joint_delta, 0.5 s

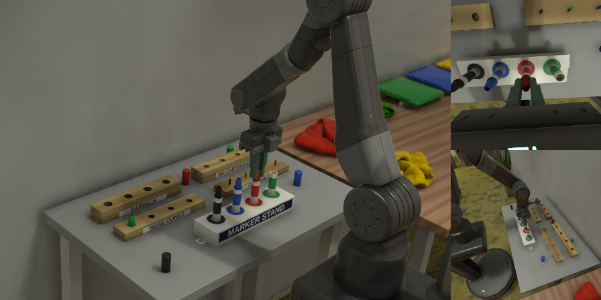R joints 3 32 102 0 45 -4, 464 -88 129, 0 0 -100, 1 -100 0, 15. Torso joints 492. Base. Camera -517 1135 960, 60 -67 -44, -72 -69 8

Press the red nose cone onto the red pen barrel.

R501524506500470498494 B500500500
